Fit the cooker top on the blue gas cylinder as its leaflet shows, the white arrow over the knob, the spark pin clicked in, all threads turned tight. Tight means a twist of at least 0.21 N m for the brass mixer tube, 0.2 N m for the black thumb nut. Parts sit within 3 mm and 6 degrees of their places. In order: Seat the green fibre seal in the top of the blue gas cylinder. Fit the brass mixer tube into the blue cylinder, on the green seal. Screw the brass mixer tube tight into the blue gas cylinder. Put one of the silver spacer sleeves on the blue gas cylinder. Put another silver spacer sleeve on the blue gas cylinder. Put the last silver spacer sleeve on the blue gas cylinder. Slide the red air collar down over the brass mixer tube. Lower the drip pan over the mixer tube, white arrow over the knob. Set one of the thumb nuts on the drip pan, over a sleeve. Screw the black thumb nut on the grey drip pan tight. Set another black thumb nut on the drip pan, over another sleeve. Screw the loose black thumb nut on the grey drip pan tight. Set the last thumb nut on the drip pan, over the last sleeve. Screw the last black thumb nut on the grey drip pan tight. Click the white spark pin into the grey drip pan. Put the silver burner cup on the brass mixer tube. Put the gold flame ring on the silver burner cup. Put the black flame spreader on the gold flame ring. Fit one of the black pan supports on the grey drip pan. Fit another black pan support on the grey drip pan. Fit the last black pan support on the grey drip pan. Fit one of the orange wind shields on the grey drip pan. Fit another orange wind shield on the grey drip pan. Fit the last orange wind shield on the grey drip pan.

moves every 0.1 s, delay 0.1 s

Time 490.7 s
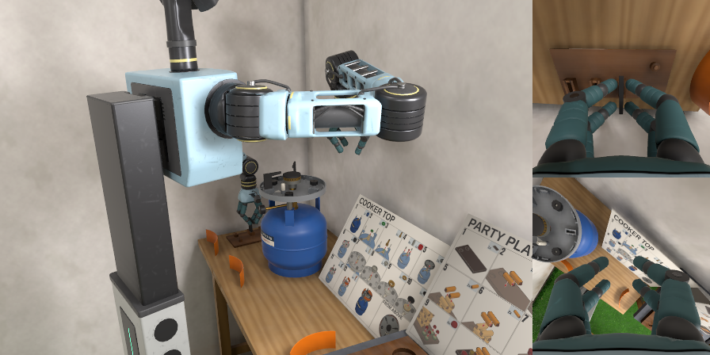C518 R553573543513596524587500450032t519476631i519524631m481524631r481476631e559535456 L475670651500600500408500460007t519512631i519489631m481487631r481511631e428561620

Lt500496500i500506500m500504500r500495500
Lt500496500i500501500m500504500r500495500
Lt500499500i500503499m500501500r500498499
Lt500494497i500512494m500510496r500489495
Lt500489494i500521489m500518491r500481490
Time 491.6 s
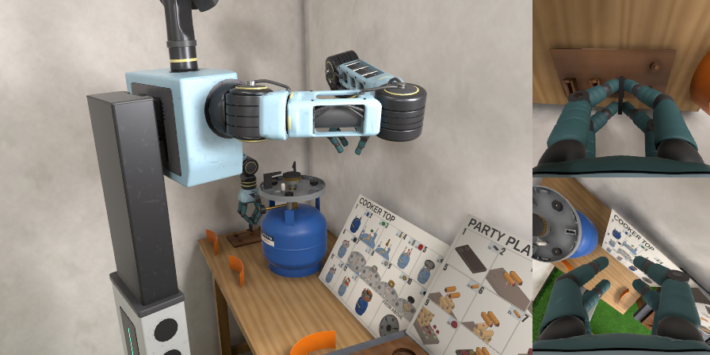C518 R553573543513596524587500450032t519476631i519524631m481524631r481476631e559535456 L475669651500600500408500460000t519508630i519492631m481491631r481507631e428560621

L499480499
L500475498500504500500
L500469499500509500500e488480507
L500459499500517500500e484475508
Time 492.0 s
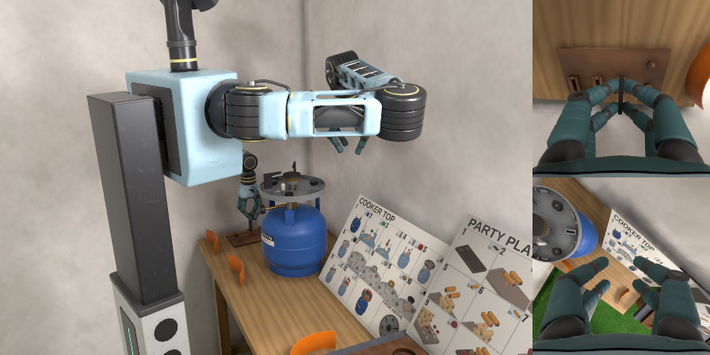C518 R553573543513596524587500450032t519476631i519524631m481524631r481476631e559535456 L475663651500600501408500462000t519508630i519492631m481491630r481507631e424556623

L501447498500525500500e481471509
L504435497499532500500e479469508
L510426495499537500500
L518422493499540500500
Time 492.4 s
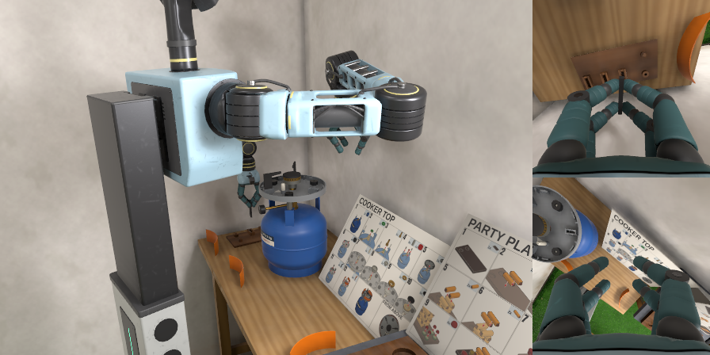C518 R553573543513596524587500450032t519476631i519524631m481524631r481476631e559535456 L476646651501600500401501489000t519508630i519492631m481491630r481507631e416545625

L529422490500542500500
L540427487500543501500
L551435484500543501500
L560443480500543501500e544485500
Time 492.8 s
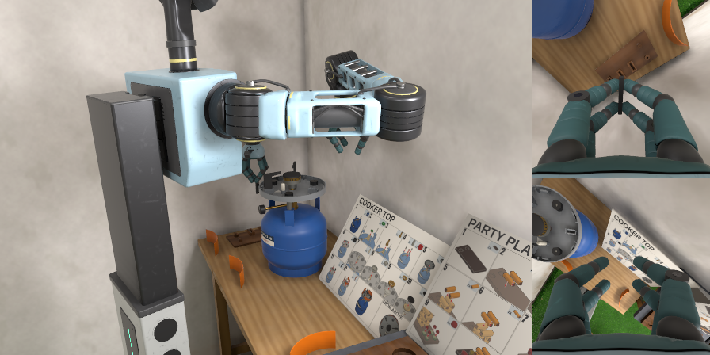C518 R553573543514596524587500450032t519476631i519524631m481524631r481476631e559535456 L485621648501600500406501535000t519508630i519492631m481491630r481507631e418539626

L566451477500543500500e555486497
L568456471500543500500
L565458464500543500500
L558459455500543500500
